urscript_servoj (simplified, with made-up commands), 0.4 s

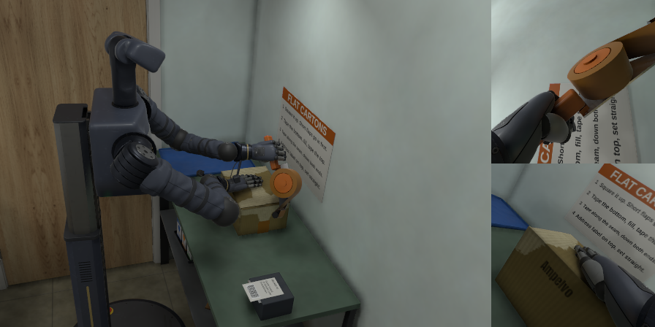R joints 55 0 -103 83 -12 -62 93, 491 188 78, 39 20 -90, 80 40 44, 28, tips 51 105 74, 27 144 97, 4 153 102, -18 145 98, -40 124 84. L joints 36 29 -55 113 -32 -57 16, 623 99 305, 86 38 -34, -51 71 -48, 0, tips 15 -57 110, 20 -39 78, 5 -33 76, -8 -27 73, -19 -28 73. Torso joints 769. Base. Camera 70 -1350 1153, 23 83 -50, 97 -22 8
right: servoj([0.9512, -0.0069, -1.7996, 1.4570, -0.2027, -1.0897, 1.6154])
right: rq_move(179)
right: set_thumb([0.051, 0.105, 0.074])
right: set_index([0.027, 0.144, 0.097])
right: set_middle([0.004, 0.153, 0.102])
right: set_ring([-0.018, 0.145, 0.098])
right: set_little([-0.040, 0.124, 0.084])
left: servoj([0.6250, 0.4982, -0.9580, 1.9700, -0.5640, -0.9911, 0.2853])
left: rq_move(255)
left: set_thumb([0.015, -0.057, 0.110])
left: set_index([0.020, -0.039, 0.078])
left: set_middle([0.005, -0.033, 0.076])
left: set_ring([-0.008, -0.027, 0.073])
left: set_little([-0.019, -0.028, 0.073])
set_torso([0.769])
set_base([0.000, 0.000, 0.0000])

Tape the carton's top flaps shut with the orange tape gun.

right: servoj([0.9509, -0.0092, -1.7973, 1.4429, -0.1638, -1.0850, 1.6019])
right: rq_move(189)
right: set_thumb([0.050, 0.105, 0.075])
right: set_index([0.027, 0.142, 0.099])
right: set_middle([0.002, 0.148, 0.108])
right: set_ring([-0.019, 0.142, 0.100])
right: set_little([-0.040, 0.125, 0.083])
left: servoj([0.7948, 0.4360, -1.0932, 1.8622, -0.3835, -0.8794, 0.0630])
left: set_thumb([0.016, -0.077, 0.097])
left: set_index([0.020, -0.035, 0.071])
left: set_middle([0.006, -0.032, 0.071])
left: set_ring([-0.009, -0.028, 0.069])
left: set_little([-0.016, -0.028, 0.068])
set_torso([0.768])
set_base([0.000, 0.000, -0.0001])
